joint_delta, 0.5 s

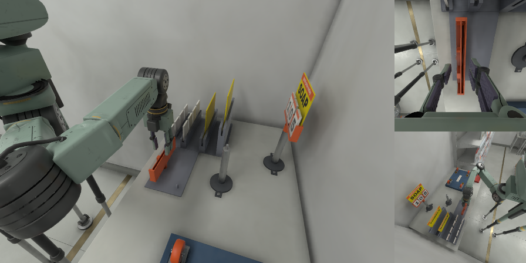R joints 43 103 -76 134 -71 91 5, 522 149 110, 0 0 -100, 100 -3 0, 39. Torso joints 619. Base. Camera 760 -304 562, -19 77 -61, 97 25 2

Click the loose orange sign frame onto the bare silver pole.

R497468440514442476505499 B500500500
